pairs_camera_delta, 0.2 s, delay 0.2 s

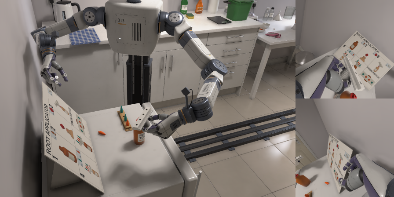R -383 -77 1065, 66 74 13, -44 52 -73, 15, tips 15 26 124, 15 68 126, 6 43 74, -10 40 66, -21 39 59. L -9 98 928, -83 1 56, 42 -64 64, 17, tips 16 -25 124, 15 -70 125, 6 -45 62, -10 -43 56, -22 -42 51. Base. Camera 1638, 3 -82 -57

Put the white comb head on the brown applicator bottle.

R: position x=+0 y=+0 z=+0 grip=+1 thumb thumb_x=+0 thumb_y=+0 thumb_z=+0 index index_x=+0 index_y=+0 index_z=+0 middle middle_x=+0 middle_y=+0 middle_z=+0 ring ring_x=+0 ring_y=+0 ring_z=+0 little little_x=+0 little_y=+0 little_z=-1 | L: position x=-16 y=-31 z=+54 rotation rx=-1.8 ry=+0.1 rz=+17.1 grip=-15 thumb thumb_x=+5 thumb_y=-40 thumb_z=-19 index index_x=+7 index_y=+42 index_z=-20 middle middle_x=+0 middle_y=+0 middle_z=+0 ring ring_x=+0 ring_y=+0 ring_z=+0 little little_x=+0 little_y=+0 little_z=+0 | base forward=+0 left=+0 turn_left=+0.0
